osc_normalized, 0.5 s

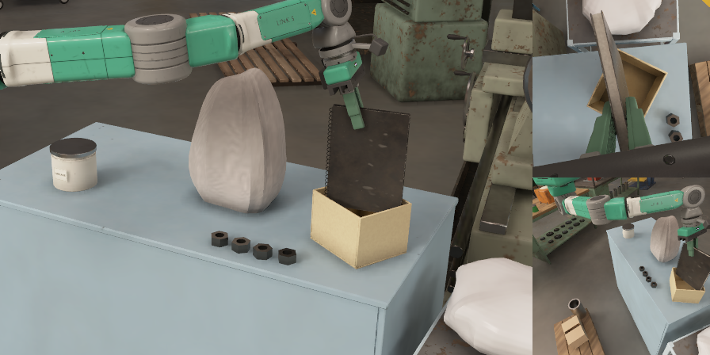R 724 -32 1187, 30 -17 -94, -52 -86 -1, 13. Base. Camera 172 -1480 1737, 23 89 -40, 97 -24 3

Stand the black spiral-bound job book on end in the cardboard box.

[0.001, 0.003, -0.390, 0.000, 0.000, 0.000, 1.00, 0.000, 0.000, 0.000]
